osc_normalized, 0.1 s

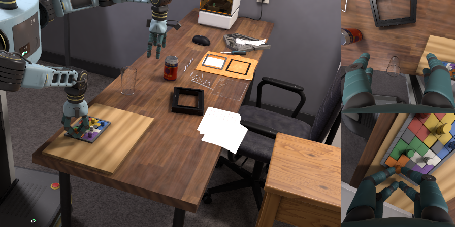R 362 -161 793, 0 0 -100, 89 46 0, 8, tips 18 -12 130, 19 12 130, -19 7 131, -19 -5 130. L 561 247 990, 0 0 -100, 0 -100 0, 112, tips 19 66 131, 19 -66 131, -19 -66 131, -19 66 131. Base. Camera 839 -1372 1659, -10 85 -51, 98 17 9

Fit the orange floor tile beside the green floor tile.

[0.001, 0.000, -0.006, 0.000, 0.000, 0.000, 1.00, 0.000, 0.000, 0.000, 0.000, 0.000, 0.000, 0.000, 0.000, 0.000, 0.000, 0.000, 0.000, 0.000, 0.000, 0.000, 0.000, 0.000, 0.000, -1.00, 0.000, 0.000, 0.000, 0.000, 0.000, 0.000, 0.000, 0.000, 0.000, 0.000, 0.000, 0.000, 0.000, 0.000, 0.000]
